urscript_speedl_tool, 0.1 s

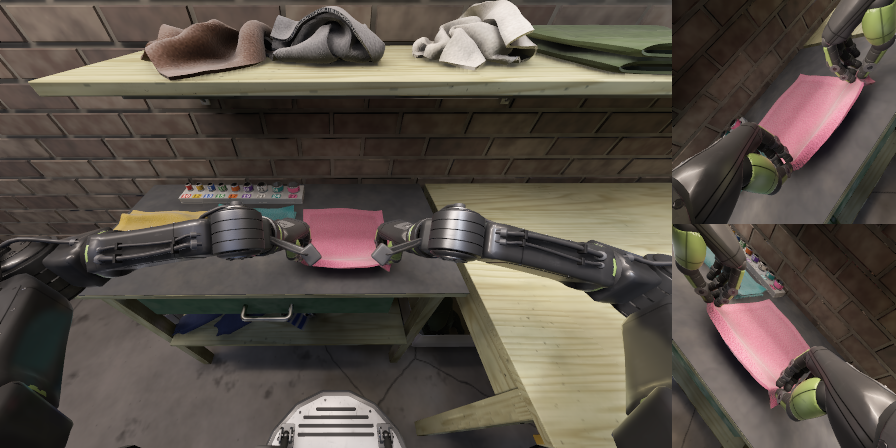R 115 424 309, -2 100 3, -33 -3 94, 1, tips 16 44 121, 21 59 125, 5 61 125, -13 55 122, -27 58 109. L -84 422 312, 0 100 4, -36 4 -93, 0, tips 16 -46 121, 21 -59 126, 4 -56 125, -13 -52 122, -28 -54 109. Base. Head 0 45. Camera 1279, 0 71 71, 100 0 0

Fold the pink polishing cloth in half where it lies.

speedl(in_tool([-0.011, 0.049, -0.038, 0.04, 0.01, 0.00]), a=5) # right
rq_move(255) # right
set_thumb([0.000, 0.000, 0.000]) # right
set_index([0.000, 0.000, 0.000]) # right
set_middle([0.000, 0.000, 0.000]) # right
set_ring([0.000, 0.000, 0.000]) # right
set_little([0.000, 0.000, 0.000]) # right
speedl(in_tool([-0.010, -0.049, -0.038, -0.10, -0.01, 0.00]), a=5) # left
rq_move(255) # left
set_thumb([0.000, 0.000, 0.000]) # left
set_index([0.000, 0.000, 0.000]) # left
set_middle([0.000, 0.000, 0.000]) # left
set_ring([0.000, 0.000, 0.000]) # left
set_little([0.000, 0.000, 0.000]) # left
set_base([0.000, 0.000, 0.00])
set_head([0.00, 0.00])
